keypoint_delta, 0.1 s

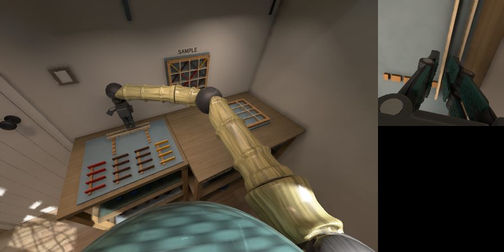R -377 560 584, 0 100 0, -32 0 95, 17. Base. Camera 1454, 0 70 71, 100 0 0

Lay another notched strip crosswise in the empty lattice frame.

R456513487504500500498500498
